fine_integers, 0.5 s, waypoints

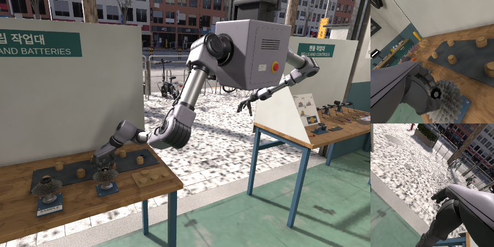R 371 -509 202, 0 0 -100, 100 0 0, 96, tips 15 -12 123, 26 105 124, 5 106 125, -16 106 122, -40 102 103. L 339 557 115, 1 3 -100, -53 -84 -3, 31, tips 15 -24 124, 23 -70 125, 5 -70 125, -11 -40 66, -27 -38 60. Base. Camera -620 846 666, 74 -59 -33, -62 -79 3
37138,-50907,20179,-22213,-22211,-8,9600,1501,-1205,12306,2592,10542,12444,500,10633,12532,-1610,10618,12174,-3972,10202,10319,33912,55684,11502,-29908,8659,-93,3100,1520,-2371,12421,2251,-6964,12511,500,-6978,12498,-1129,-3993,6628,-2709,-3785,5957,0,0,0

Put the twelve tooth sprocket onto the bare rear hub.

37137,-50952,20201,-22215,-22215,0,9600,1499,-1201,12307,2591,10539,12445,500,10631,12533,-1610,10615,12175,-3972,10200,10320,33885,55601,11294,-30101,7941,-102,3281,1427,-2341,12432,2238,-7123,12521,500,-7096,12583,-1133,-4005,6572,-2713,-3799,6005,-1,6,0
